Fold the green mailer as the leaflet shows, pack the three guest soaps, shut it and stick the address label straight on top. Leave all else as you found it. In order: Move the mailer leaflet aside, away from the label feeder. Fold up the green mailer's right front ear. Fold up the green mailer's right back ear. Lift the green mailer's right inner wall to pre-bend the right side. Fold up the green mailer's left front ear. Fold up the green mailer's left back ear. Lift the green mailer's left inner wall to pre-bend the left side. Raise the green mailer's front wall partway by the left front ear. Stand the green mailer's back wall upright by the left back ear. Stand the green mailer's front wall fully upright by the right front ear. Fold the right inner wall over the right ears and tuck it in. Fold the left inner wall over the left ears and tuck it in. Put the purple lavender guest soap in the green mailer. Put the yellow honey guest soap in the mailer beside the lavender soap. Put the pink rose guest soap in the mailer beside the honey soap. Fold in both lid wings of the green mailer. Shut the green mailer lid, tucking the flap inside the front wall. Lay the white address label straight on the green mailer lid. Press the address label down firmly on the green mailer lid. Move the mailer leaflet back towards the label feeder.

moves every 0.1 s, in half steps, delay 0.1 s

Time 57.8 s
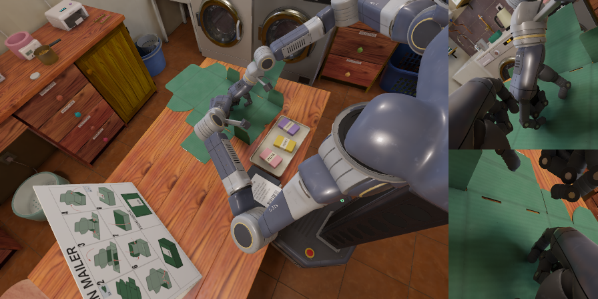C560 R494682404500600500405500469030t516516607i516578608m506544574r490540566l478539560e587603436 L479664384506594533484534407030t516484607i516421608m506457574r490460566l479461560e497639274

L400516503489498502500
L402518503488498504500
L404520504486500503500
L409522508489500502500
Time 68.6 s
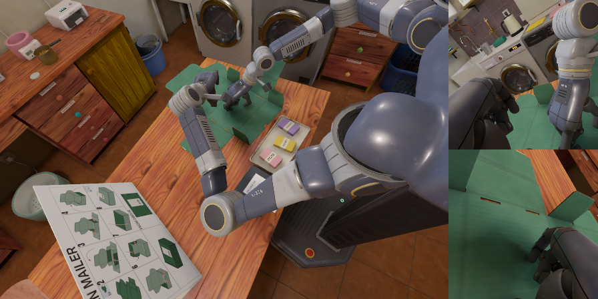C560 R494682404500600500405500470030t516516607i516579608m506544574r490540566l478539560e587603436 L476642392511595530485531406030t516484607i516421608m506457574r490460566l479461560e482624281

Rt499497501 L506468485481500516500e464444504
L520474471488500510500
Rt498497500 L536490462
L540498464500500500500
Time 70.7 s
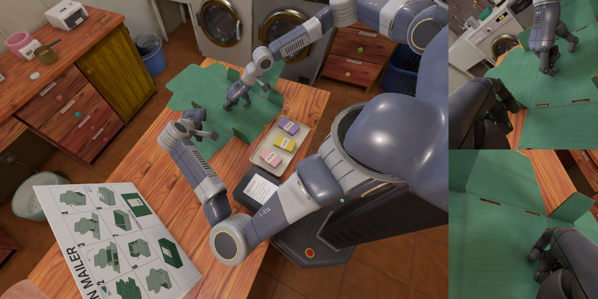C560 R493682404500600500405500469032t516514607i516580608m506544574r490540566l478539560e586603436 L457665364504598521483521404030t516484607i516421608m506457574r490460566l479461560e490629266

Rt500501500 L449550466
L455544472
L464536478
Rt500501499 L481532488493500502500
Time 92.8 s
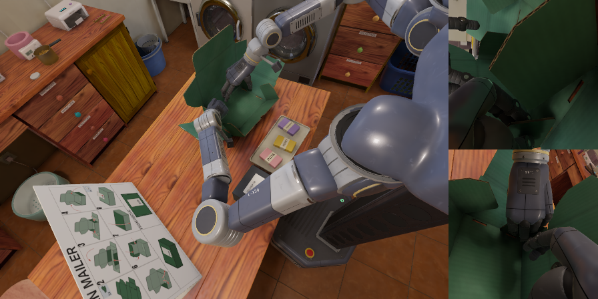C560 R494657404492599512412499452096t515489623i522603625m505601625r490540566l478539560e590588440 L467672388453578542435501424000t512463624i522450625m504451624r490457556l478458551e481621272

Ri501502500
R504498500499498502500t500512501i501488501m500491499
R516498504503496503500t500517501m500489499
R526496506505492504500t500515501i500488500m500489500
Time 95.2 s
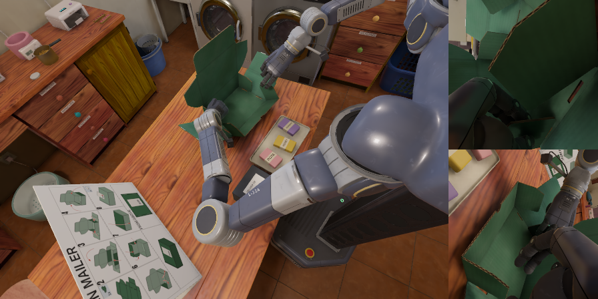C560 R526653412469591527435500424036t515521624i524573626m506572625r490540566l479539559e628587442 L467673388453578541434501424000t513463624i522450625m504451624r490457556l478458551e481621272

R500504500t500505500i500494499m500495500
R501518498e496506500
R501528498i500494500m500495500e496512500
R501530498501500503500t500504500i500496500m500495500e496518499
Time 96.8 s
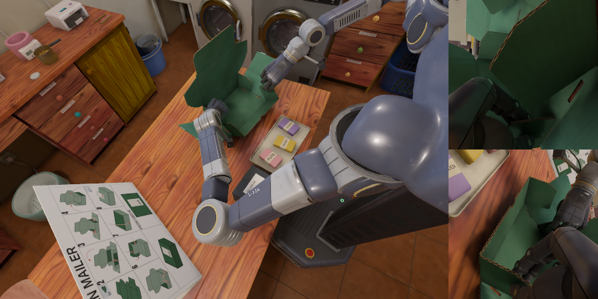C560 R526662412468591527435500424000t515537625i524552626m507552626r490540566l479539559e627591442 L467673388453578541435501424000t513463624i522450625m506451624r490457556l478458551e481621272

R496508505499500497500t502520491i497491495m499490494r500500497
R489508513493500491500t503523490i497489495m499489494r500500497l501500497
R482508519487500484500t503523490i497489495m499489494r500500497
R480510520486500482500r500500497l501501498
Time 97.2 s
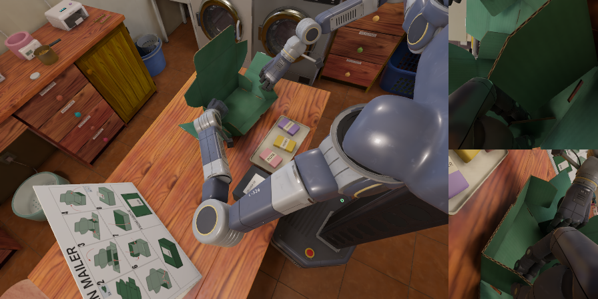C560 R524662414473594522435499424000t515538624i524551625m508550625r490540563l479539557e624593442 L467673388453578541435501424000t513463624i522450625m506451624r490457556l478458551e481621273

R480512520486500482500r500500497l501501498
R480516520484500481500r500500497l500500498
R480518520484500481500r500500497l500500498e452512501
R480520518486500482500
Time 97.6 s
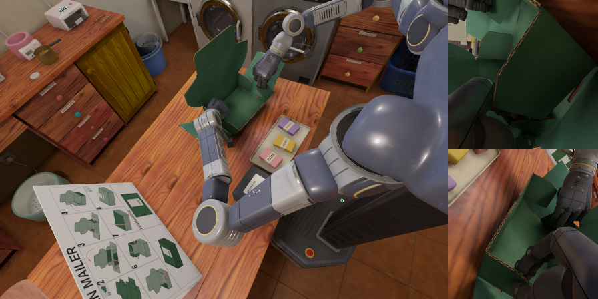C560 R519664418486598511434499425000t516539624i523551625m508550625r490540559l479540554e615595443 L467673388453578541435501424000t513463624i522450625m506451624r490457556l478458551e481621273

R483522517486498482500r500501498l500501498
R484522515486498482500
R484524513486500482500
R484524513486500482500m497489494r499501499l500501499 Lt509476490i499510495
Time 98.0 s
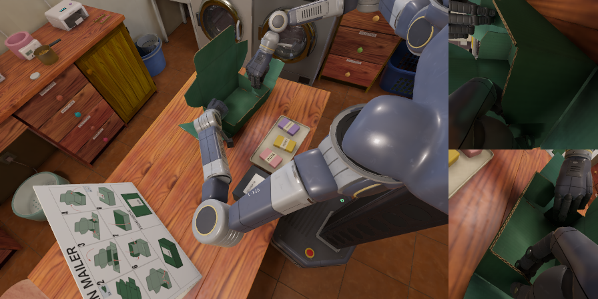C560 R516667421500600499434499425000t516539624i523551625m508551625r491541558l479541552e605598442 L467673388453578541435501424000t513463624i522450625m506451624r490457556l478458551e481621272

R488522510489500485500
hold
Rt502522491i498490496m496488493r500501499
hold
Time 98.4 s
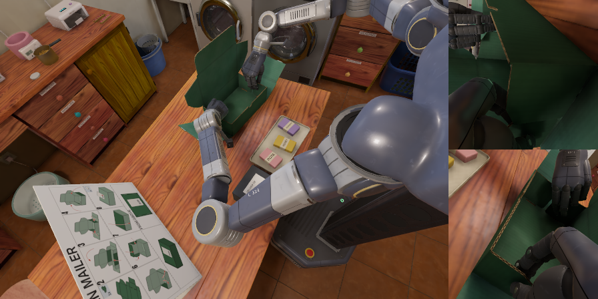C560 R514668422506600494434499425000t516539624i524551625m509551625r490542556l478542551e599600441 L467673387453578541435501424000t514463624i525450625m506451624r490457556l478458551e481621272

hold
L501514496505498510500
L502518494516496521500
L504520495519496524500
L504520495518496526500
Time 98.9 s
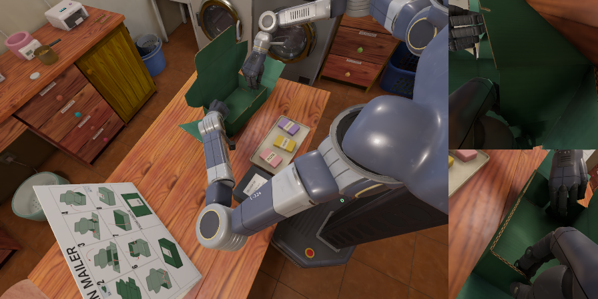C560 R514668422506600494434499425000t516539624i524551625m509551625r490542556l478542551e599600441 L467673387444568547436501423000t514463624i524451624m506451625r490457556l478458551e486627268

L503522497518494526500
L503522497517496524500
L503522497509498516500t503477490i496510496
Rm496487492r500501499
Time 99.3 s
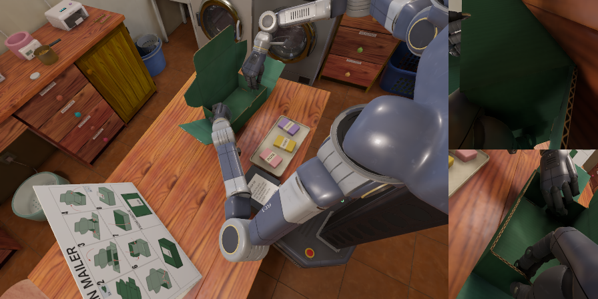C560 R514668422506600494434499425000t516539624i524552625m509551625r490542556l478542551e599600440 L467672388433553552439501421000t515463624i525451624m506450625r490457556l478458551e495636266

hold
hold
hold
hold
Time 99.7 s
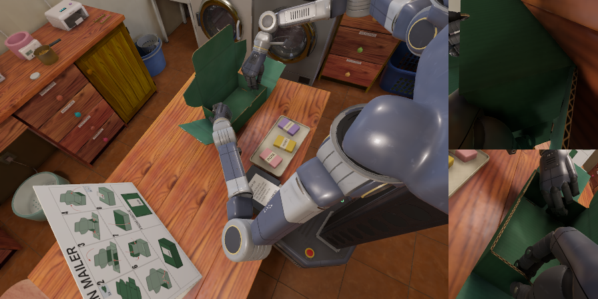C560 R514668422506600494434499425000t516539624i524551625m508551625r490543556l478542551e599600441 L467672388434554552439501421000t514463624i524450625m506450625r490457556l478458551e495636266

Rt501516494i498493497m497489494
Rt500506498i499498499m499496498
Rt500499500i500501500m501501500
Rt500498500i500502500m501502500
Rt500497500i500503500m500503500
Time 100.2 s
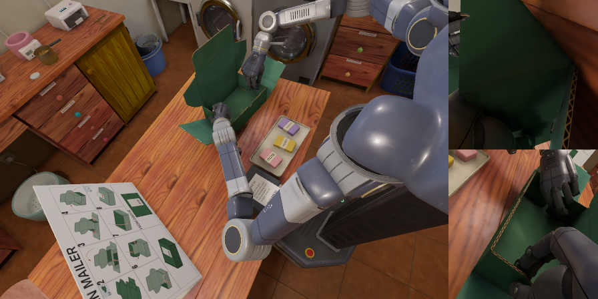C560 R514669422506600494434499425000t516538624i524553625m508552625r490543556l478542551e599600440 L467672388434554552439501421000t514463624i524451625m506450625r490457556l478458551e496636266

Rt500496500i500504500m500504500
Rt499489500i501513500m501515499r500498504l501498502
Rt499492501i500512500m499514500l501497503
Ri499508500m498509500r500498507l500498505
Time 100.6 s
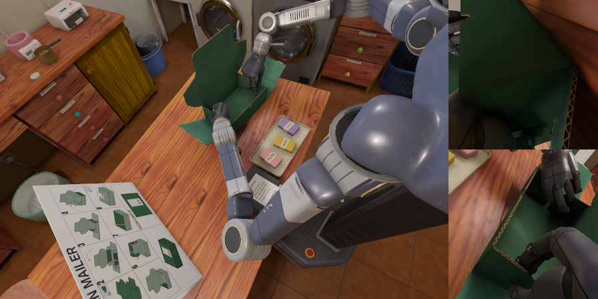C560 R514670422506600494434500425017t516530624i525562625m509563625r490541558l479540552e600600440 L467672388434554552439501421000t514463624i524451625m506450625r490457556l478458551e496636266

Rm498501500
Rm499499500r500500504l500500503
Rr500500502
R501496498r500500502l501500502
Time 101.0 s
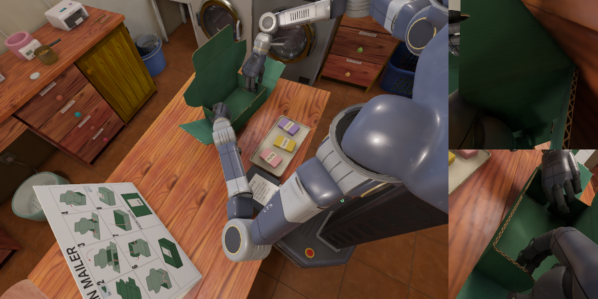C560 R514670422506600494434500425025t515527625i524567625m507567625r490540564l478539557e600600440 L467672388434554552439501421000t514463624i524451625m506450625r490457556l478458551e496636266

R498474493499502504500r500500502
R499452491495506509500l500500502e523484507
R504444495492512516500e544490508
R508448501487516523500l500500501e562506505
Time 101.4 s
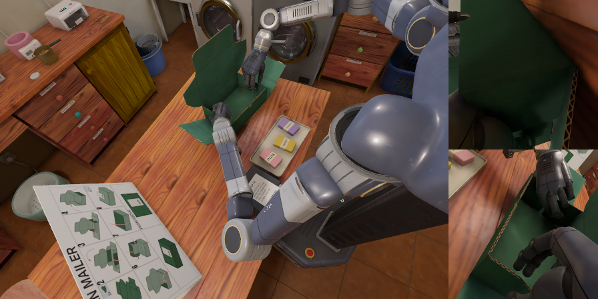C560 R514663421501600492432495427025t515527625i524567625m507567625r490540566l479539559e605598442 L467672388434554552439501421000t514463624i524451625m506450625r490457556l478458551e496636266

R514458508486518525500
R518466515486520525500
R535474537487518523500
R553478559488516521500e579536479
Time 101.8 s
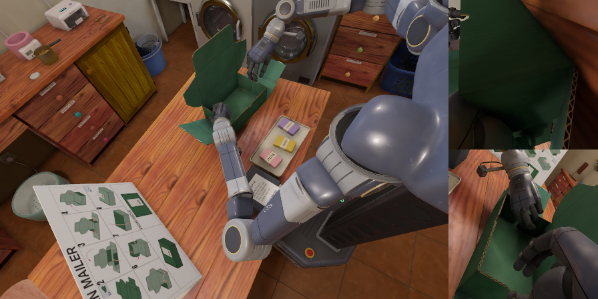C560 R517654424481597483425475438025t515527625i524567625m507567625r490540566l479539560e622604440 L467672388434554552439501421000t514463624i524451625m506450625r490457556l478458551e496636266

R563482569488514519500e573530477
R565484572489512517500e564528473
R563484571489512517500e554528471
R562486568489514517500e545526472
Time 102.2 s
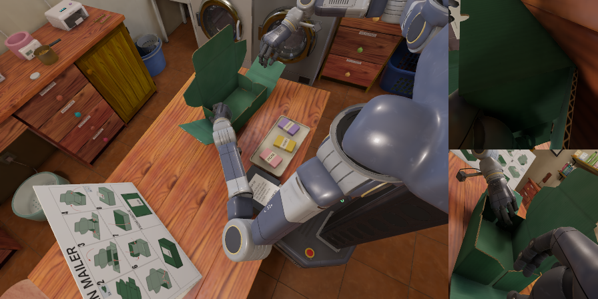C560 R530650439465591478424459449025t515527625i524567625m507567625r490540566l479539560e636610434 L467672388434554552439501421000t514463624i524451625m506450625r490457556l478458551e496636266

R562502562488516519500e541536466
R557522552489516524500e531546463
R549544540487516523500
R540558530488516519500
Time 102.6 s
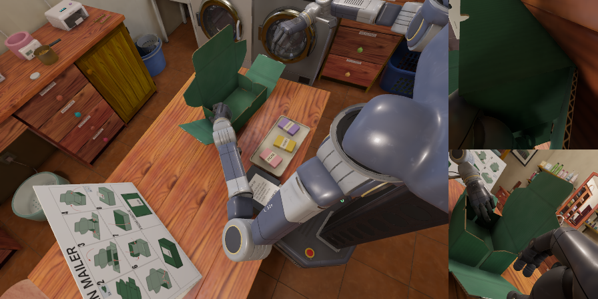C560 R543651452447582476427442463025t515527625i524567625m507567625r490540566l479539560e644620426 L468672388434554552439501421000t514463624i524451625m506450625r490457556l478458551e496636266

R527566519492512514500
R515566512495508509500e483532483 L500524494
R506556507496504505500e481520493
R505540504499502504500e484514496
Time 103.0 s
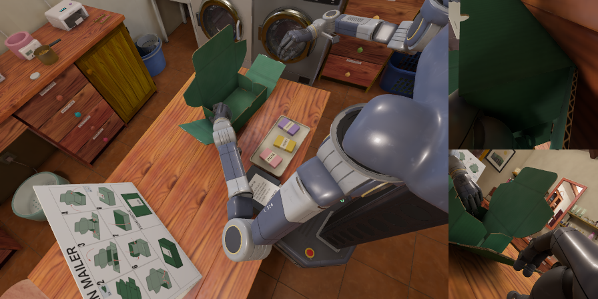C560 R548665457438574475431433473025t515527625i524567625m507567625r490540566l479539560e641628421 L468672388434554552439501421000t514463624i524451625m506450625r490457556l478458551e495636266

R502520501499502502500
R501506498
hold
hold
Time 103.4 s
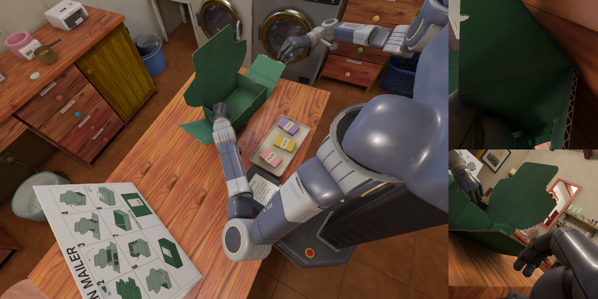C560 R548670457436573476432432474025t515527625i524567625m507567625r490540566l479539560e640630421 L468672388434554552439501421000t514463624i523451625m506450625r490457556l478458551e496636266

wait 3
R499498497
hold
hold
R483496478499500502500t500492500i500508500m500508500
R466490461t500483500i500516500m500516500
R466476459499498502500t500481500i500518500m500518500
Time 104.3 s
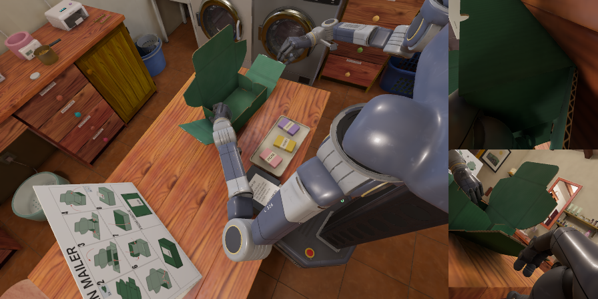C560 R546669454436572475432431475033t515523625i524571625m507571625r490540566l479539560e640631419 L468672388434554552439501421000t514463624i523451625m506450625r490457556l478458551e496636266

R472460466501494503500e507492503
R475452469501490503500e503482514
R475450471500488500500
R471454470500484500500
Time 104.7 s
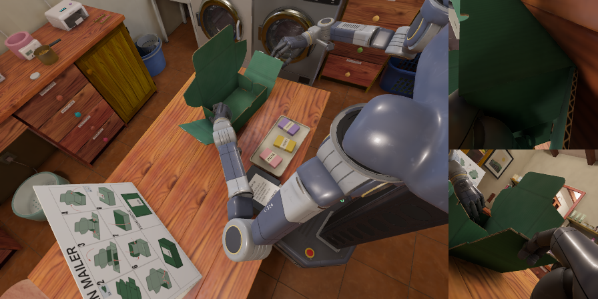C560 R540660447436572472434430471064t515507625i524586625m507586625r490540566l479539560e641629421 L468672388434554552439500421000t514463624i523451625m506450625r490457556l478458551e496636266

R466460466499480502500
R463464462499478502500
R461468462497478501500e463482529
R459474461499476502500e456488526
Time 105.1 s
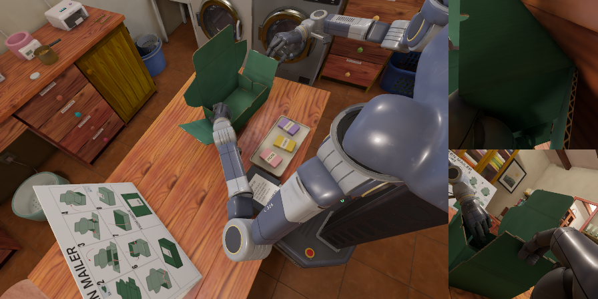C560 R532652440441571462440430462065t515507625i524586625m507586625r490540566l479539560e635625427 L468672388434554552439500421000t514463624i524451625m506450625r490457556l478458551e496636266

R456484458499476502500e444500517
R453488456500476500500e438498517
R453494456503476497500
R455502455509478493500i500501500
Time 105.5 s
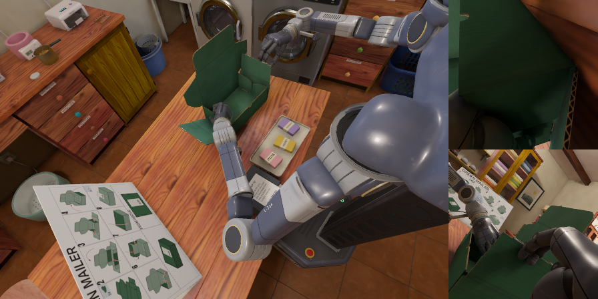C560 R523649431449571452448430451065t515507625i524586625m507586625r490540566l479539560e622624431 L468672388434554552439501421000t514463624i524451625m506450625r490457556l478458551e496636266

R456510453513484488500
R459520456517492483500e466478517
R464528459522498481500e475476516
R472530466525500480500e482474514
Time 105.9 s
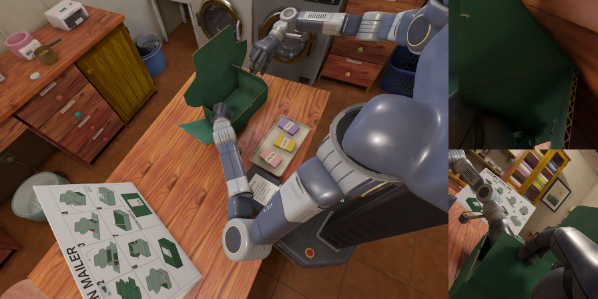C560 R514652422462581455447441439065t515507625i524587625m507586625r490540566l479539560e614619434 L468672388434554552439501421000t514463624i524451625m506450625r490457556l478458551e496636266

R481530476528500478500e481468516
R487528484528500477500e478462517
R492526488528500477500e476460517
R495528492528500477500e473460515
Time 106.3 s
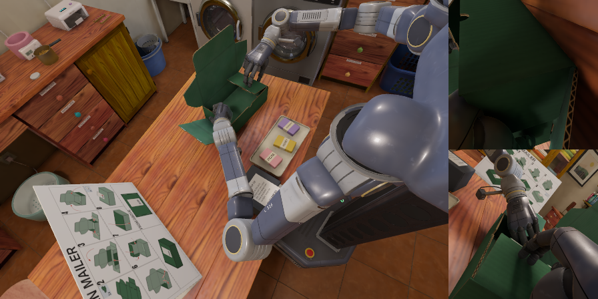C560 R511659418477593473439464429065t515507625i524587625m507586625r490540566l479539560e610612438 L468672388434554552439501421000t514463624i524451625m506450625r490457556l478458551e496636266

R499530497526500476500e472460513
R504528501526500476500e470458512
R505524504525500480500m499500501e473460509
R503514503516500487500
